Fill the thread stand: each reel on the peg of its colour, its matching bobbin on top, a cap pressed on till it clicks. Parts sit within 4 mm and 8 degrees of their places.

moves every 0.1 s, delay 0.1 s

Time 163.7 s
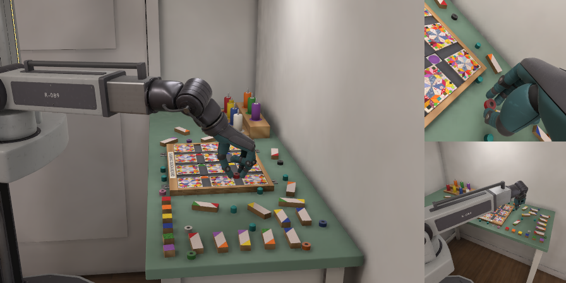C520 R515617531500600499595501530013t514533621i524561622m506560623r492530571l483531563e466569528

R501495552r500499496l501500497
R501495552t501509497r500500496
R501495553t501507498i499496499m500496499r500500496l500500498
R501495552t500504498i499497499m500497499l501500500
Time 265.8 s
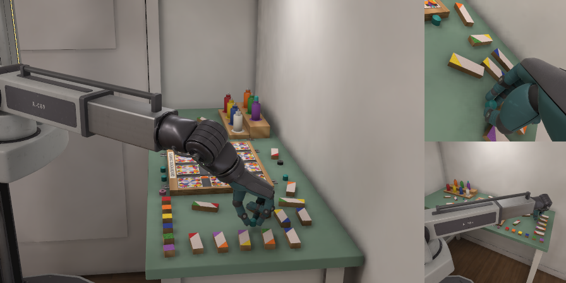C520 R523629495500600500595500530009t515535621i524557622m506559622r492529570l483531562e476579496

R503483540
R503485547
R504488549
R504490550t501505498r500500497l501500500
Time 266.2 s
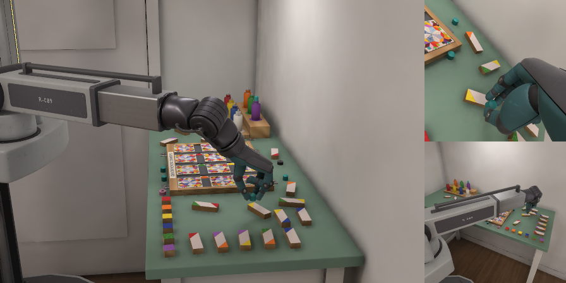C520 R524622512500600500595500530009t515535621i524557622m506559622r492529569l483531561e476574509

R504491551
R504491551
R504491551
R504490550
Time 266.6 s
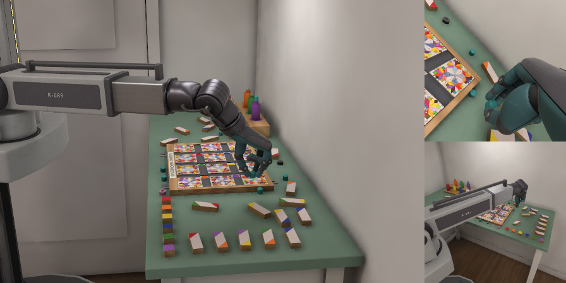C520 R526618538500600500595500530009t515535621i524558622m506559623r492529568l484531560e476569533

R504490550
R504491551
R504491551
R504491550
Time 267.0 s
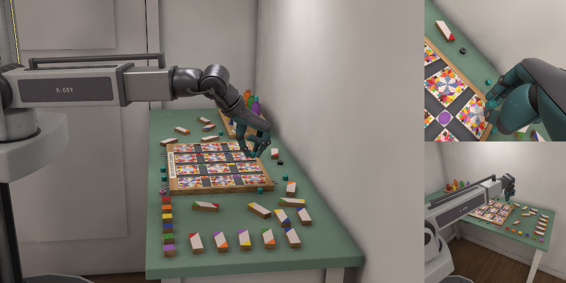C520 R527613561500600500596500530009t515535621i524558622m506559623r492529568l484531560e477566552

R504490551
R504490551
R504491551
R505491550
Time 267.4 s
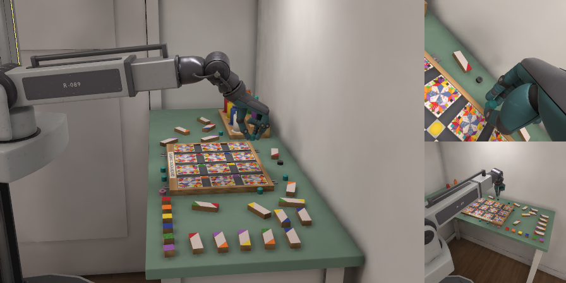C520 R528610581500600500596500530009t515535621i524558622m506559623r492529568l484531560e478563567

R505490549
R504490550
R503491550
R504491550
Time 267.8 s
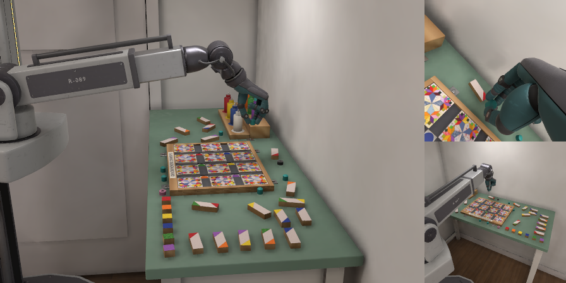C520 R530605607500600500595500530009t515535621i524558622m506559623r492529568l484531560e480559590

R504490550
R504490550
R504490550
R504491550
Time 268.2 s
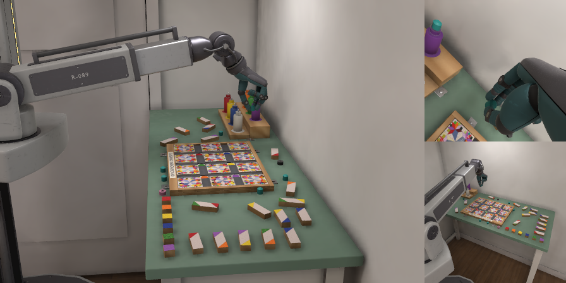C520 R531601627500600500595500530009t515535621i524558622m506559623r492529568l484531560e482556605

R504491549
R504490551
R504490550
R504490550
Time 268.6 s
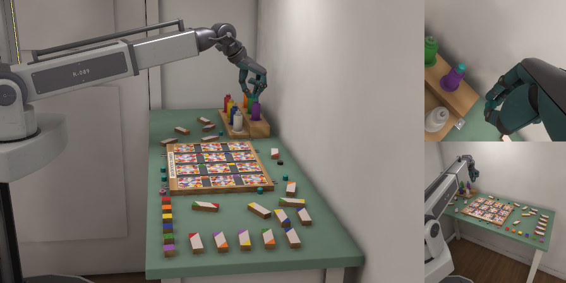C520 R533596653500600500595500530009t515535621i524558622m506559623r492529568l484531560e486551630

R504491550t501504499m500497499r499500497l500501500
R504492551
R504496551
R504501549
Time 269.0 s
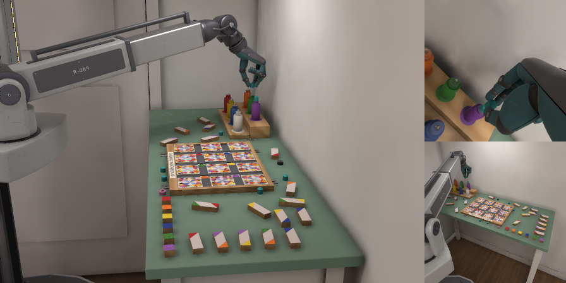C520 R534593673500600500596500530009t515535621i524558622m506559622r492529567l483531559e488548645

R503508540m500498499r500500499l501500501
R502516525t500503499i499499500m500499499l501500502
R501516512r500500501l501500503
R501508503
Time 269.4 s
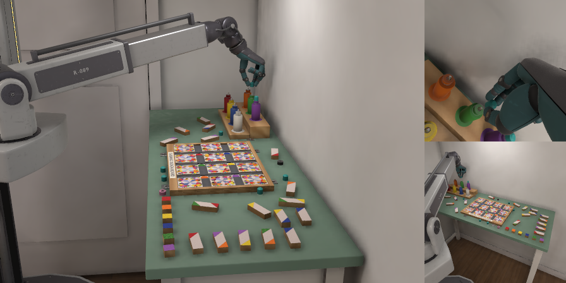C520 R535598688500600500595500530009t515535621i524558622m506559622r492529567l483531560e490551661

Ri500498499l500500503
hold
hold
hold
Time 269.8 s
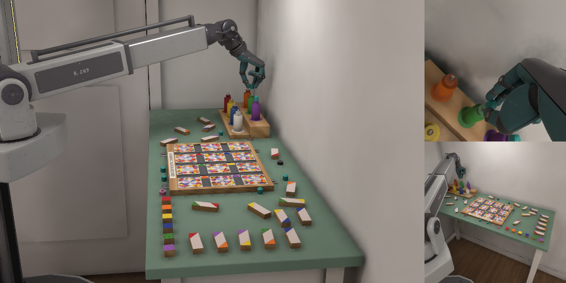C520 R535599689500600500595500530009t515535621i524558622m506559622r492529569l483531562e490553662

hold
R501499498
hold
hold
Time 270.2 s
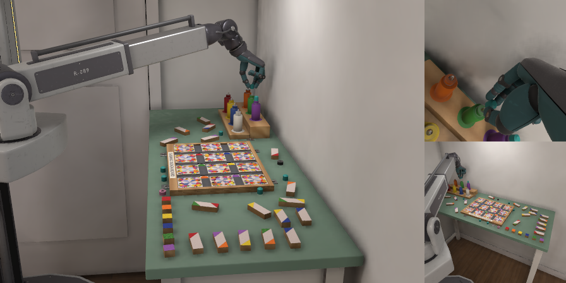C520 R536599688500600500595500530009t515535621i524558621m506559622r492529569l483531562e490553661

hold
R500503497
R500506497
R501508498
R501508498
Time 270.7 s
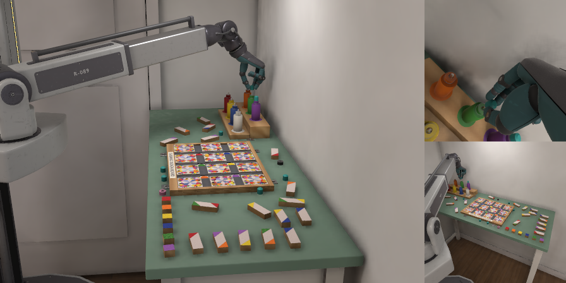C520 R535601688500600500595500530009t515535621i524558621m506559622r492529569l483531562e490555661

R501508498
R500507499
R500504499
hold
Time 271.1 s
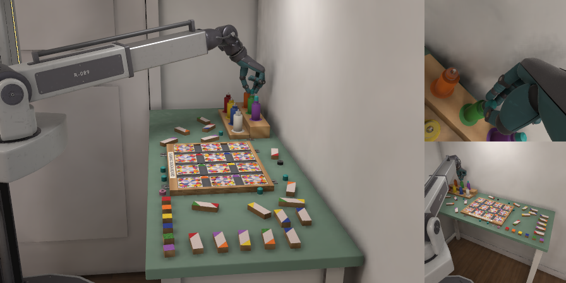C520 R535604688500600500595500530009t515535621i524558622m506559622r492529569l483531562e490558661

hold
Rt500502500r500501500
Rt500501500i500499500m500499500r500501500l500500501
Rt500499500i500501500m500501500r500500499l500500499
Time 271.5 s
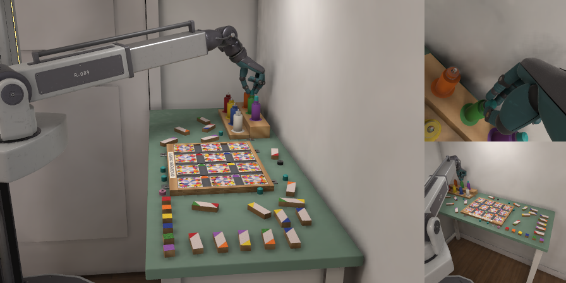C520 R536604688500600500595500530010t515535621i524558622m506560622r492530570l483531562e490558661

Rr500499499l500500499
Rt500499500i500501500m500501500
R501500499t500498500i500501500m500501500
Rt500497500i500503500m500503500l500500501
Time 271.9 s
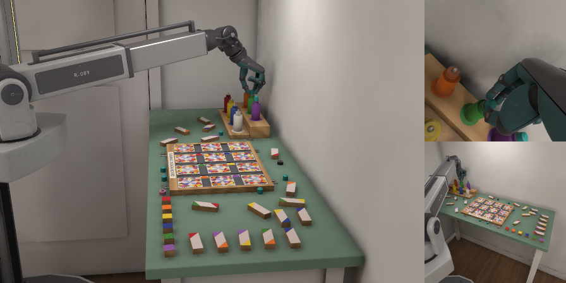C520 R536604688500600500595500530012t515533621i524560622m506561622r492529569l482531561e490558661

Ri500502500
Rt500497500i500503500m500503500r500501503l500500502
Ri500503501m500503500l500501504
Ri500503501l500501507
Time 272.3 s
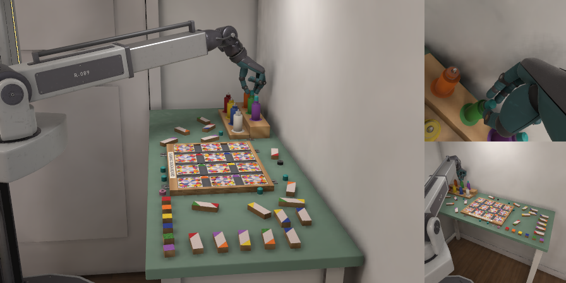C520 R536605688500600500595500530019t515530621i524563622m506564622r492530571l482531563e490558661

Rr499501506
Rr499500504
Ri500501500r499501503l500501503
Rr500501502
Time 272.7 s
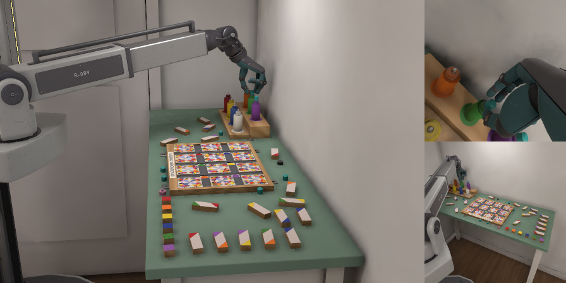C520 R536604688500600500595500530021t515530621i524565623m506566622r491530576l481532569e490558661

R500498499i499500500l501501502
R499489499t500504501i500497500m500496501
R499480499
R500482499i500496500m500496500
R500489499t500505500i500496500m500495500
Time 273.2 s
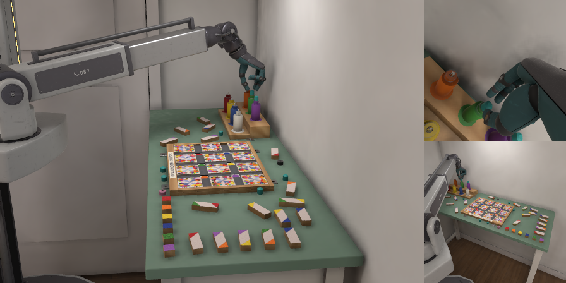C520 R535600688500600500595500530017t515532622i524564623m506563623r492531578l482533570e490554661

R500494499t500505500m500494500
Ri500496499
R501500499t500501500i500499500m500499500
Rt501509497i499495499m500496498r500499498l500500499
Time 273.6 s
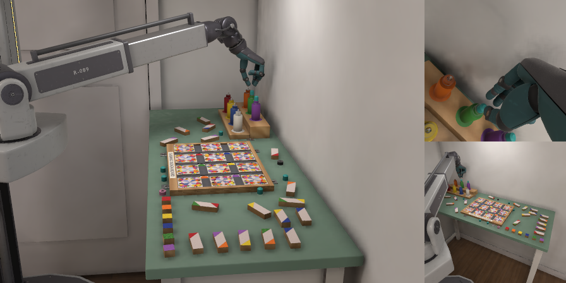C520 R535597688500600500595500530005t515537622i524559622m506557623r492531578l482533570e490551661

Rt500501500i500503501m500499500r499500500l500500501
Ri500499500
R500504499t500501500i500499500m500499500l501500501
R501511499t499499500m500501500
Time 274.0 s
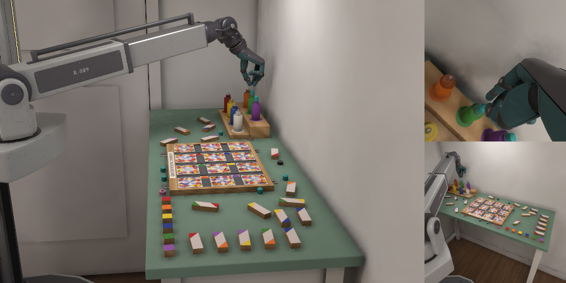C520 R535597688500600500595500530002t516540622i524559622m506555623r491531578l481532570e490551661

R501514499r500500499l501500500
R501511498
R500509498
R500508499
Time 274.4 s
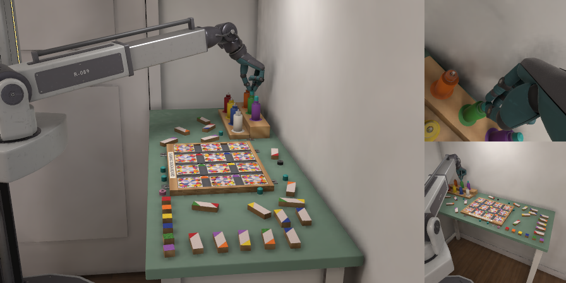C520 R535602688500600500595500530002t515539622i523556622m506556623r491532578l482532570e490556660

R500510499
R501512499t500499501
R501513500t500499500
Rt501504499i500498500m500499500r500499498l501500499
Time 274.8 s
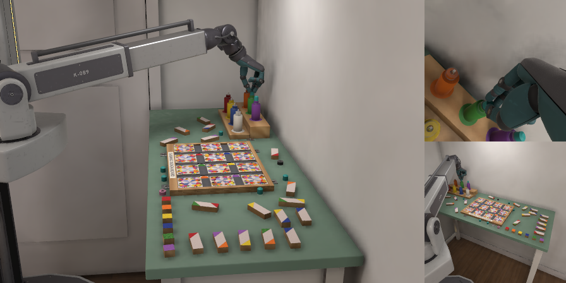C520 R535603688501600501595499530002t515539621i523556622m506556622r491532578l482532570e490557661

R500507499t501506498i500497499m500498499r501499496l501499497
R500499499l502499496
R500490499i499497499r500499496l502499496
R500482500r500499496
